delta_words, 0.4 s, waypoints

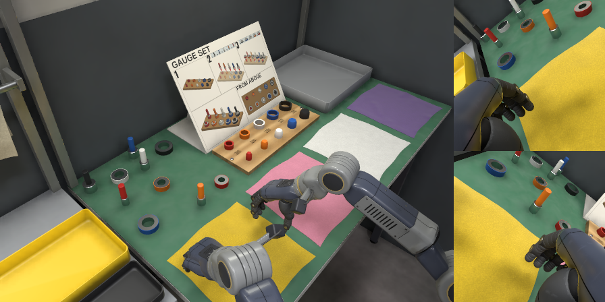R 105 709 570, -9 99 -7, -80 -2 61, 60, tips 15 9 124, 21 84 126, 4 84 125, -12 85 122, -27 87 109. L -24 708 430, 6 99 9, 65 3 -76, 60, tips 15 -9 124, 21 -84 126, 4 -84 125, -12 -85 122, -27 -87 109. Base. Camera 1602, 0 65 76, 100 0 0

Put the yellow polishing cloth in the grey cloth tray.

R right 1 down 5 tipaway 0 open 1t500500500i500500500m500500500r500500500l500501500 L down 5 tipaway 0 close 1t500500500i500500500m500500500r500500500l500499500 B500500500
